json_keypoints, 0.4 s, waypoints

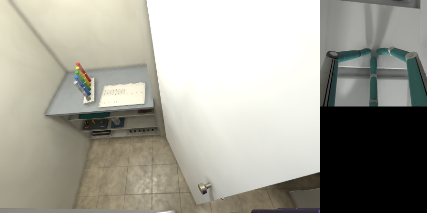R 730 191 149, 83 37 -43, -18 89 41, 12, tips 0 -13 200, 11 7 199, -10 6 199. Base. Camera 904 476 998, 6 -59 -81, -100 2 -9
{"arm": {"points": [630.7, 147.4, 200.0, 733.0, 177.0, 142.4, 727.1, 205.5, 155.5], "thumb": [0.0, -12.9, 199.6], "index": [10.8, 6.6, 199.4], "middle": [-9.9, 5.7, 199.1]}, "base": [0.0, 0.0, 0.000]}

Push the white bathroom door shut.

{"arm": {"points": [702.9, 176.4, 200.6, 807.2, 197.7, 142.2, 801.7, 231.7, 156.7], "thumb": [0.0, -12.5, 199.7], "index": [11.4, 7.2, 199.6], "middle": [-16.9, 9.7, 202.1]}, "base": [0.3, -0.1, 0.000]}
